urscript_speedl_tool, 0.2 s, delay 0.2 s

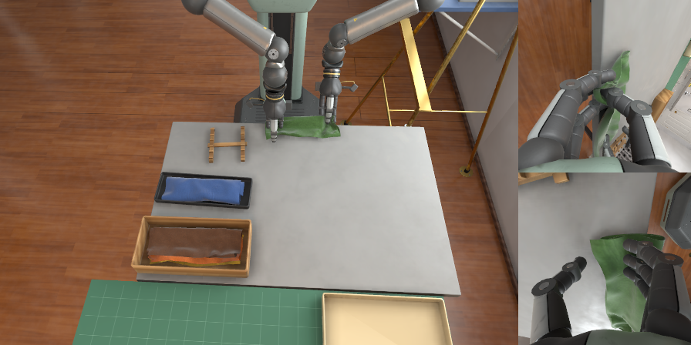R 16 1066 861, -1 99 -16, 5 16 99, 52, tips 0 -36 145, 23 34 147, 0 34 146, -23 35 146. L 211 1072 914, -7 74 -67, -5 -68 -74, 0, tips 0 2 144, 23 5 143, 0 -15 149, -23 5 144. Base. Camera 1870, -3 84 54, 100 4 0

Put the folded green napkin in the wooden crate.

speedl(in_tool([0.000, -0.001, -0.014, 0.03, 0.01, 0.00]), a=5) # right
rq_move(148) # right
set_thumb([0.000, 0.000, 0.000]) # right
set_index([0.000, 0.000, 0.000]) # right
set_middle([0.000, 0.000, 0.000]) # right
set_ring([0.000, 0.000, 0.000]) # right
speedl(in_tool([0.000, 0.000, 0.000, 0.00, 0.00, 0.00]), a=5) # left
rq_move(255) # left
set_thumb([0.000, 0.000, 0.000]) # left
set_index([0.000, 0.000, 0.000]) # left
set_middle([0.000, 0.000, 0.000]) # left
set_ring([0.000, 0.000, 0.000]) # left
set_base([0.000, 0.000, 0.00])
